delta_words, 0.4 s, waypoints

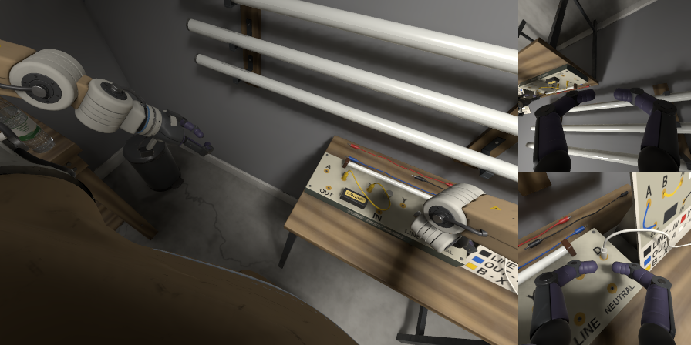R 531 582 212, 75 62 24, 29 2 -96, 19, tips 0 -18 130, 0 17 131. L -135 433 388, 53 77 36, -57 0 82, 24, tips 0 21 130, 0 -20 131. Base. Head 31 56. Camera 1421, 0 83 56, 100 0 0

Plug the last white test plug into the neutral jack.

R right 14 up 21 near 27 tipaway 19 cw 20 tipleft 11 close 12t500506500i500494500 L right 0 tipaway 0 open 1t500499500i500499500 B500501500
